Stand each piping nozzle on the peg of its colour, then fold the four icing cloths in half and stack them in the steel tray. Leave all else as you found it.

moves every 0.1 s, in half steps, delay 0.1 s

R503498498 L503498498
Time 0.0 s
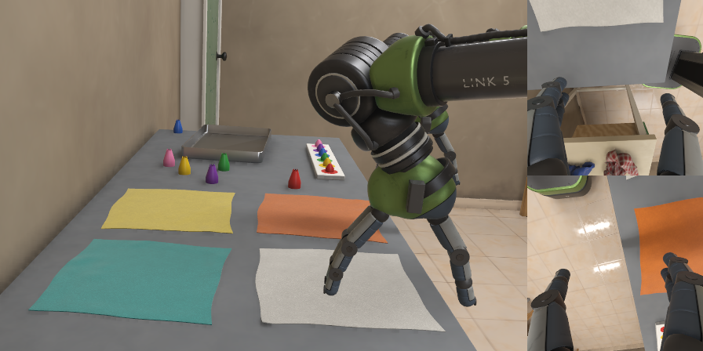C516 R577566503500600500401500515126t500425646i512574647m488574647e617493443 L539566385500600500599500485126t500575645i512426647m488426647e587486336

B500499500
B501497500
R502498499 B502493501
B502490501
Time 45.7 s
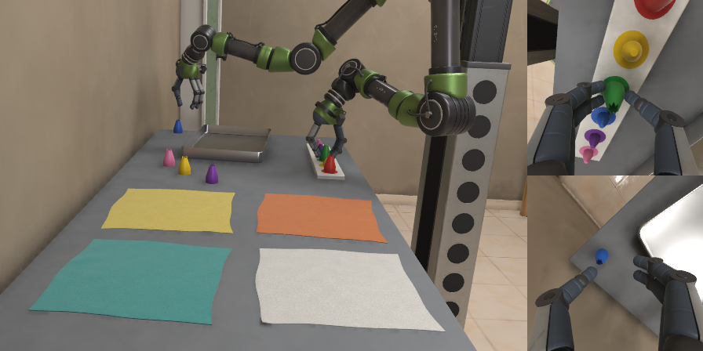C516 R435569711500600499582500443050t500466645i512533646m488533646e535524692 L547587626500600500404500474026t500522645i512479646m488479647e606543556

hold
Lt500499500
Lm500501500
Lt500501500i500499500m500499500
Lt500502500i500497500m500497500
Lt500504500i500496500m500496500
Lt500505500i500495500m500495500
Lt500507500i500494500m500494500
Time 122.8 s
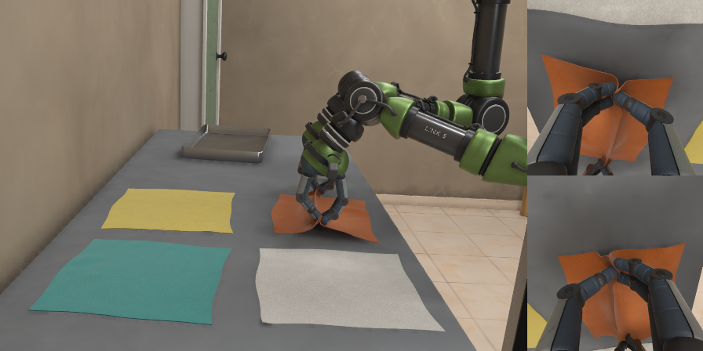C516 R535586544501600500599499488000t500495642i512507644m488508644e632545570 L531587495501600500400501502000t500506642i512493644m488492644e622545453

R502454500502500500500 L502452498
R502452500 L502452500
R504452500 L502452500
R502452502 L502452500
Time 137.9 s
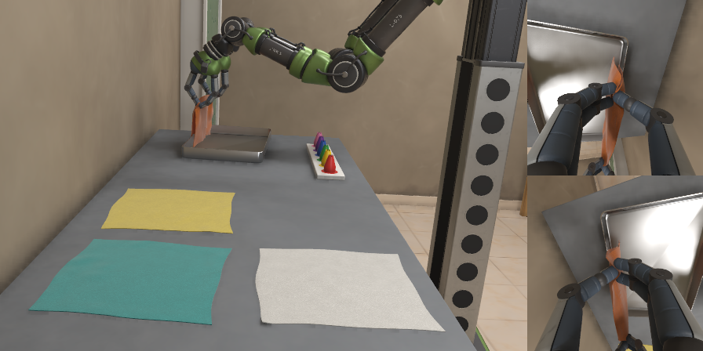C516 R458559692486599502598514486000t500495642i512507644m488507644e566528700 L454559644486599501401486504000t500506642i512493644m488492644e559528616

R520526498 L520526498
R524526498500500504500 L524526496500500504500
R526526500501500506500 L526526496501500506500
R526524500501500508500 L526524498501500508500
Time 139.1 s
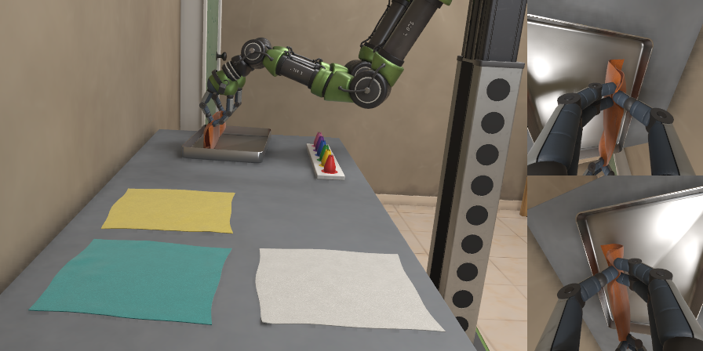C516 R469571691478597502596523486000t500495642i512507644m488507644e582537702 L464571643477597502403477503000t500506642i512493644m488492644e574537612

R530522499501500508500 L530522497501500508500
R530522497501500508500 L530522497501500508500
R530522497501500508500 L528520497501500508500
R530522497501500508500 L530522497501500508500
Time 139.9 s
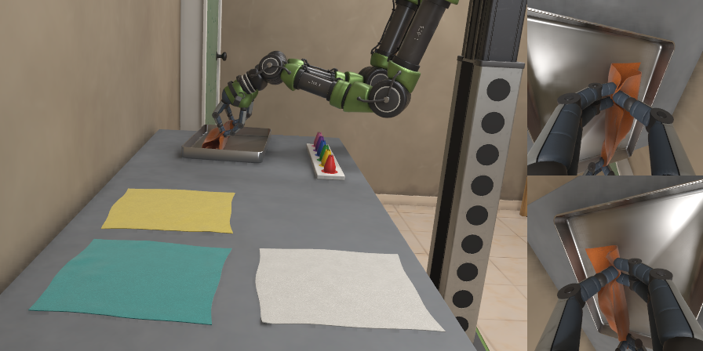C516 R477579690469595503594531487000t500495642i512507644m488507644e595542703 L473579643469595503405469503000t500506642i512493644m488492644e587542608

R530520499501500508500 L530520497501498508500
R530520497501500508500 L532520497501500508500
R532520497501500508500 L532520497501500508500
R532518497501500508500 L532518497501500508500
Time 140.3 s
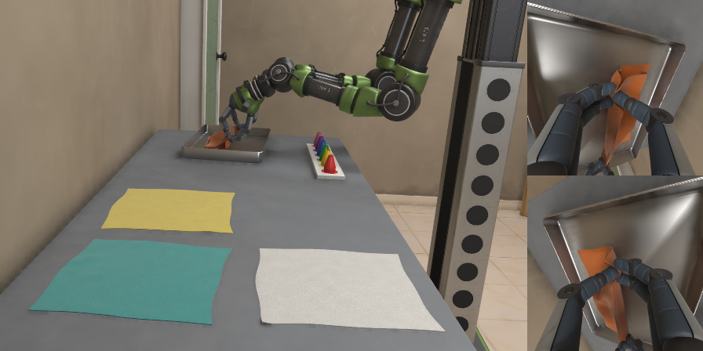C516 R482582690465594503593535487000t500495642i512507644m488507644e602544704 L478582642465593503407465503000t500505642i512493644m488492644e593544606

R532518497501500508500 L532518497501500508500
R530518497501500508500 L530518497501500508500
R530518497501500508500 L530518497501500508500
R526516500 L528516497
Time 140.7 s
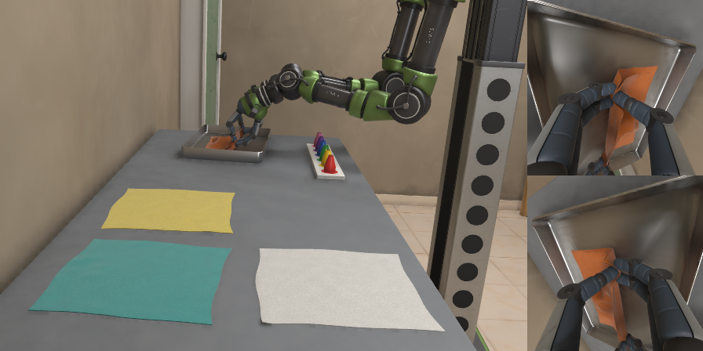C516 R486585689461592503591539487000t500495642i512507644m488507644e608545705 L482585642461592503408460502000t500505642i512493644m488492644e599545604

R524516498500500504500 L524516498
R520512498 L520512498
R518510498500500502500 L518510498
R514506499 L514506499
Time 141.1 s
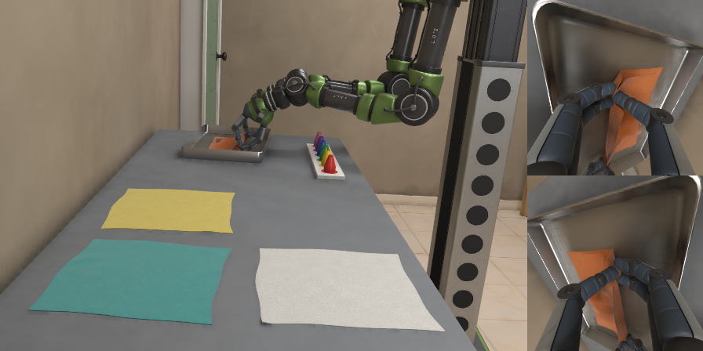C516 R490588689458591504590542488000t500495642i512507644m488507644e613545706 L486588642458591504409458502000t500505642i512493644m488492644e603545602

R510504499 L510504499
hold
hold
hold
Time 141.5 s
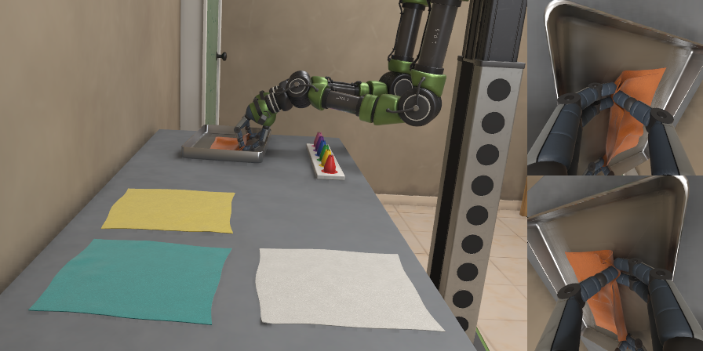C516 R492589689458591504590542488000t500495642i512507644m488507644e615545707 L488589642458591504409458502000t500505642i512493644m488492644e605545601

Rm500484492
Rt500513493i500489495m500489495 Lt500486492i500510495m500512494
Rt500499500i500500499m500500501 Lt500499500i500499500m500501499
Rt500489503i500508502m500508502 Lt500510503i500492502m500494502
Rt500487504i500509503m500509503 Lt500512504i500491503m500493502
Rt500488504i500509503 Lt500512503i500492502m500493502
Rt500493502i500507501m500506501 Lt500508501i500494501m500494501
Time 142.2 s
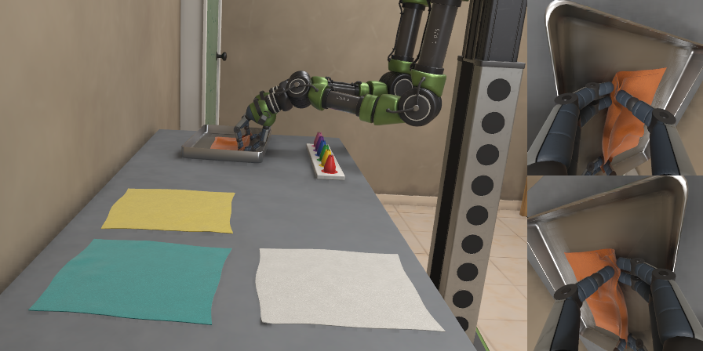C516 R492589689458591504590542488007t500487644i512512646m488512646e615545707 L488589642458591504409458502007t500512644i512488646m488488646e605545601

R502498500i500504500m500504500 L502498500t500504500i500496500
R502496500t500497500i500503500m500504500 L502496500t500503500i500496500m500496500
R502494500t500497500i500505500m500504500 L502494500t500503500i500496500m500496500
R502492500t500497500i500505500 L502492500t500504500i500494500m500495500
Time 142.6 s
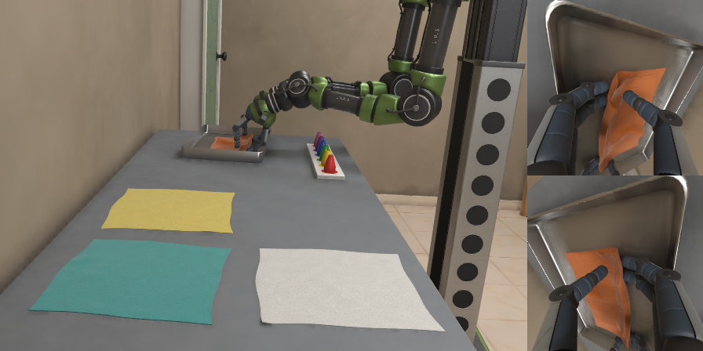C516 R492589689458591504590542488020t500480646i512518647m488518647e615545707 L488589642458591504409458502021t500520645i512482646m488482647e605545601

R502490500t500496500i500507500m500504500 L502490500t500504500i500493500m500496500
R504488500i500507500 L504488500i500494500
R504486500 L506486499i500495500
R508482499i500504500 L508482499
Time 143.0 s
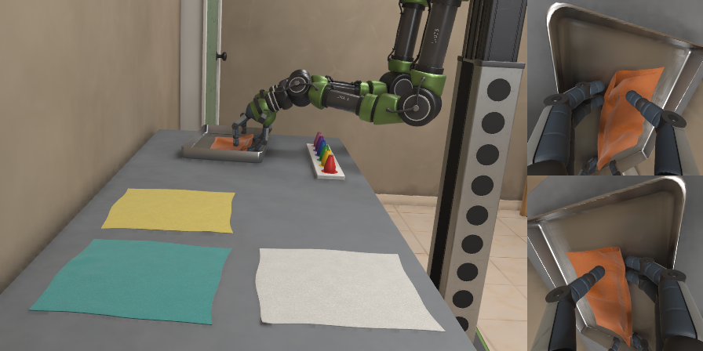C516 R492588689458591504590542488029t500476646i512524647m488522647e615545707 L488588642458591503409458502030t500524645i512476646m488477647e605545601

R510478499 L510478499
R512474499t500496500i500502500m500504500 L512474499t500505500i500496500m500495500
R514470499t500493500i500503500m500507500 L514470499t500506500i500496500m500493500
R514466499 L514466499500500502500i500497500
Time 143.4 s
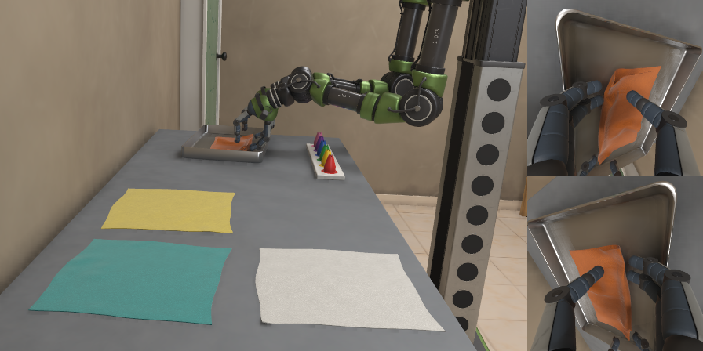C516 R493585689458591504590542488034t500475646i512527647m488524647e616546707 L489585641458591504409458502034t500526645i512473646m488476647e606545601

R516462499 L514462499
R514458499 L514458499
R510456499 L510456499
R506454499 L508456499
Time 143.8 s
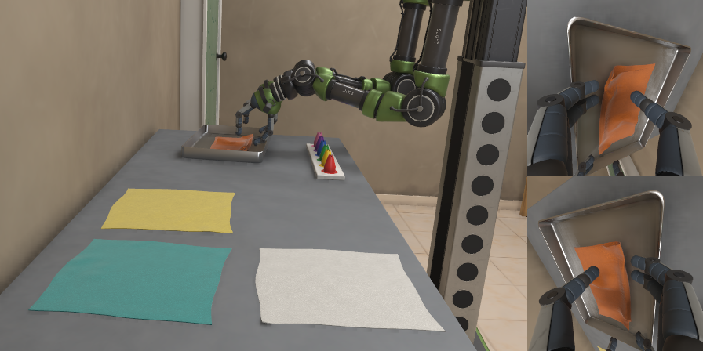C516 R495579689458591504590542488044t500469646i512530647m488530647e617546707 L491579641458591504409458502043t500531645i512470646m488470647e607546600

R504458500 L504458500
R502460500 L502460500
R502468500 L502468500
R502476500 L502476500
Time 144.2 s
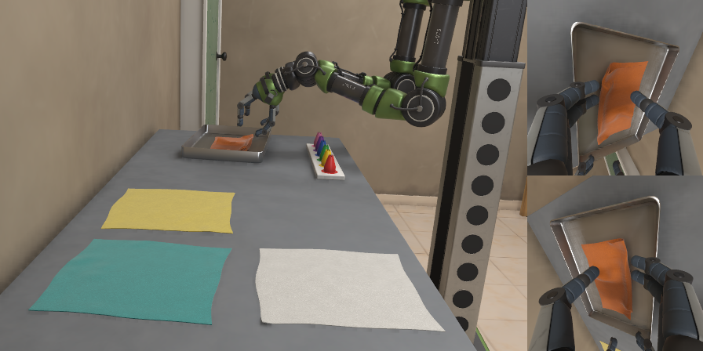C516 R496572689458591504590542488044t500469646i512530647m488530647e617546707 L492572641458591504409458502044t500531645i512470646m488470647e607546600

R502486500 L502486500
hold
hold
hold
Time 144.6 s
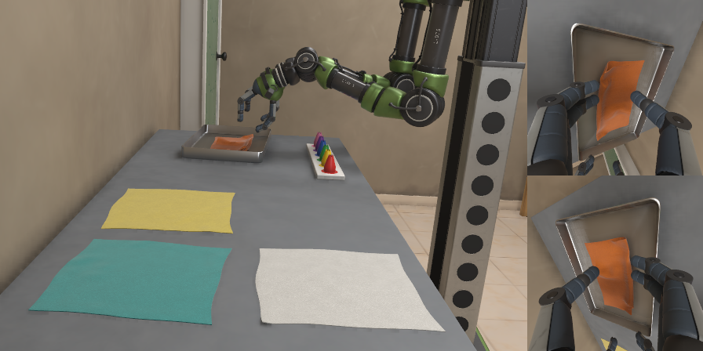C516 R496569689458591504590542488044t500469646i512530647m488530647e616546707 L492570641458591504409458502044t500531645i512470646m488470647e606546601

hold
B500504500
B499511501
B499520503
B499528504
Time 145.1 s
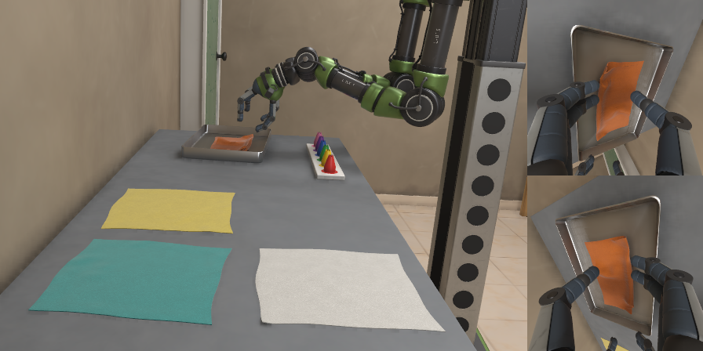C516 R495569688458591503590542487044t500469646i512530647m488530647e616546705 L492569640458591503409458502044t500531645i512470646m488470647e606546599

B499536505
B498543506
B497550507
B497555508
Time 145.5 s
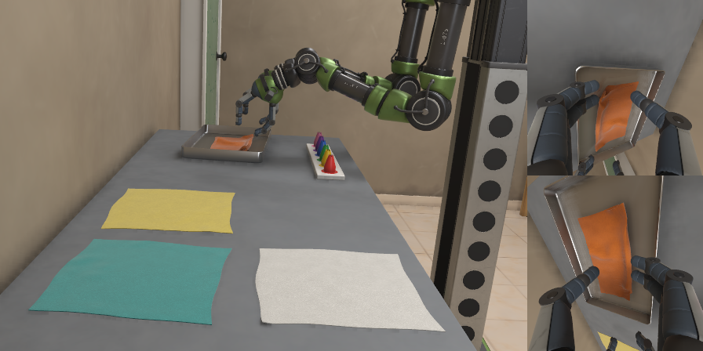C516 R494569671458591503590542489044t500469646i512530647m488530647e614546691 L491569623458591503409458501044t500531645i512470646m488470647e607546584

B497560509
B497564509
B497568510
B496570510
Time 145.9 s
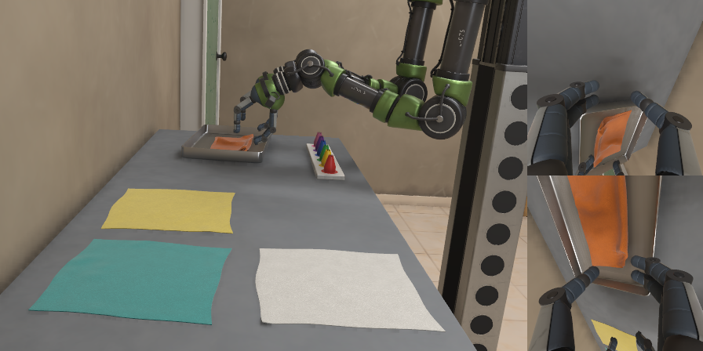C516 R493569643458591502590542491044t500469646i512530647m488530647e613546665 L491569595458591502409458499044t500531645i512470646m488470647e607546559

B496572510
B496572510
B496572510
L502498500 B496570510
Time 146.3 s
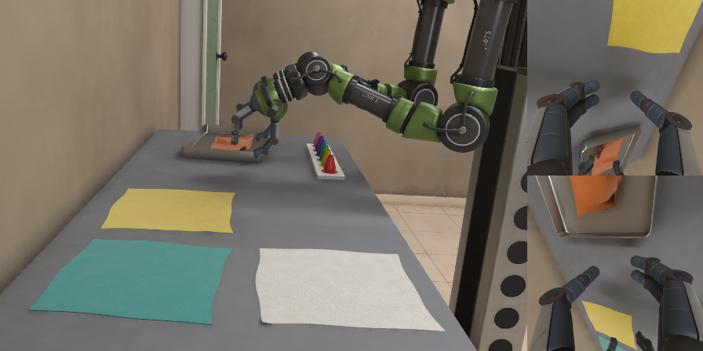C516 R492569608458591501590542494044t500469646i512530647m488530647e611546635 L492569560458591501410458496044t500531645i512470646m488470647e609546528

B497568510
B497564510
B497560509
B497555507
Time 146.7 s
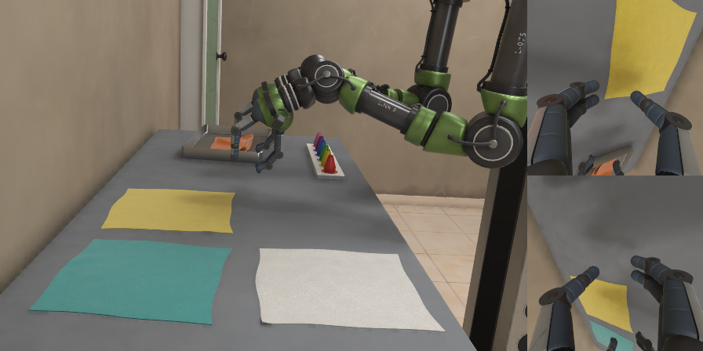C516 R493569575458591500591542497044t500469646i512530647m488530647e611546605 L493569527458591500410458493044t500531645i512470646m488470647e612546498

B498549506
L502498504 B498542506
B498535506
B498527504
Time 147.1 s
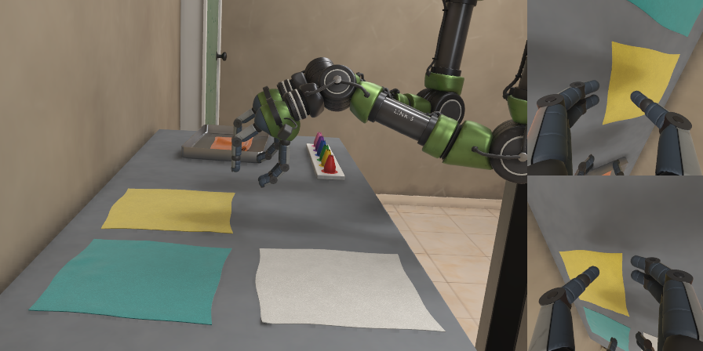C516 R494569550458591499591542498044t500469646i512530647m488530647e611546583 L495569503458591499410458491044t500531645i512470646m488470647e614546477

B499519503
R502498504 B500511501
hold
hold
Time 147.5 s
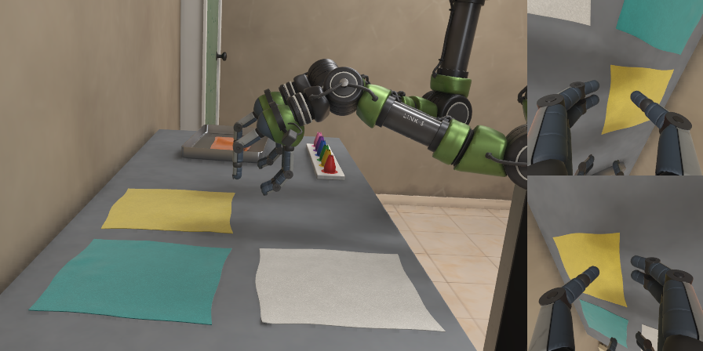C516 R494569541458591499591542499044t500469646i512530647m488530647e611546574 L496569493458591498410458491044t500531645i512470646m488470647e615546468

hold
hold
hold
hold
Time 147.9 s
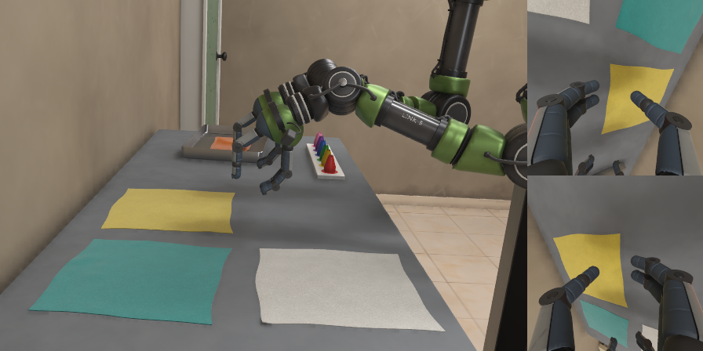C516 R494569541458591498591542499044t500469646i512530647m488530647e611546574 L496569494458591498410458491044t500531645i512470646m488470647e615546468

hold
hold
hold
R498500502500500498500 L498500502500500498500
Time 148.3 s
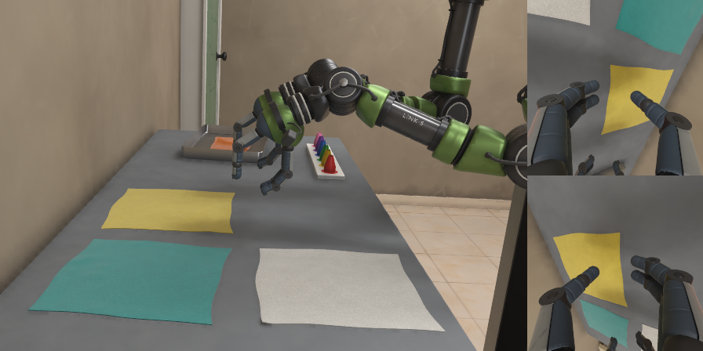C516 R494569541458591498591542499044t500469646i512530647m488530647e611546574 L496569493458591498410458491044t500531645i512470646m488470647e615546468

R492500500 L492500500
R482502501500500494500 L482502499500500494500
R472504501500500490500 L470504501500500490500
R460506504501500486500 L460506500501500486500
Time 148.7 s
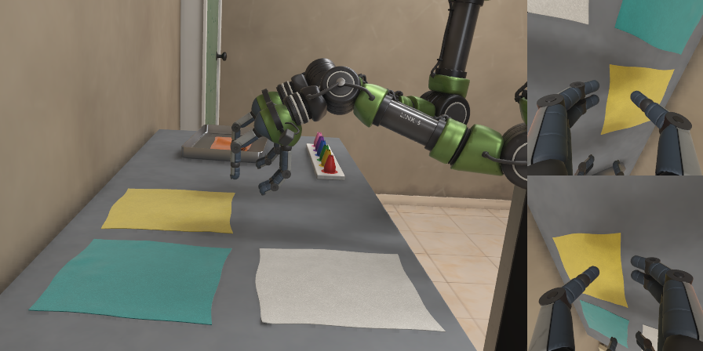C516 R493569541459591498591541499044t500469646i512530647m488530647e610545574 L495569493459591498409459491044t500531645i512470646m488470647e613545468

R452508504501500484500 L450506502501500484500
R444508504501500482500 L444508502501500482500
R442508504501502480500 L440510502501502480500
R440508504501502478500 L438510502501502478500
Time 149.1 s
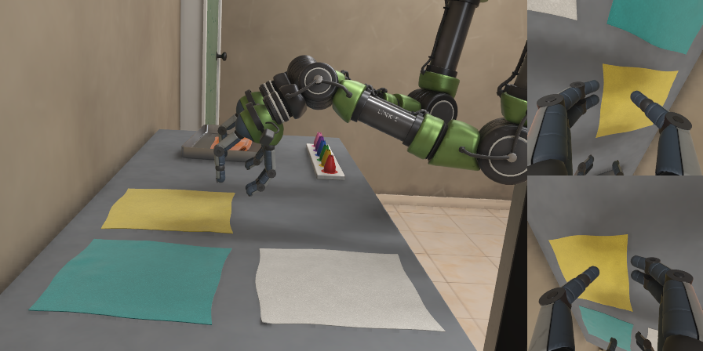C516 R486571542467594499594533499044t500469646i512530647m488530647e600544570 L488571493467594499406467491044t500531645i512470646m488470647e603544471

R438510504501502478500 L436510500501502478500
R438510506501500480500 L436510500501500478500
R438510504501500480500 L436510502501500480500
R438512506501500480500 L438510502501500480500
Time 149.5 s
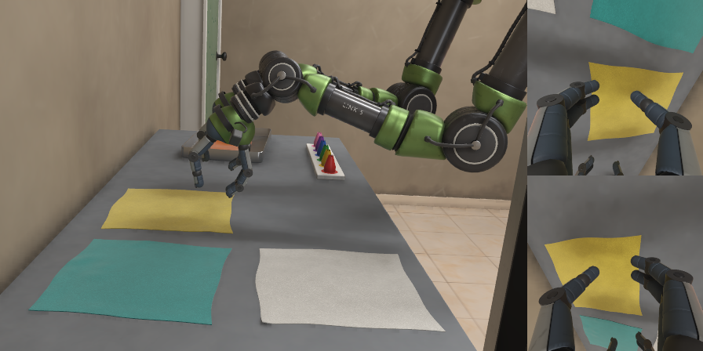C516 R476573542479598499598521499044t500469646i512530647m488530647e586540567 L477573494479598499403479491044t500531645i512470646m488470647e589540474

R438512506501500480500 L438510502501500480500
R440518504501500480500 L440516502501500478500
R444524504501500480500 L442522502501500480500
R450532504501502480500 L448532500501500480500
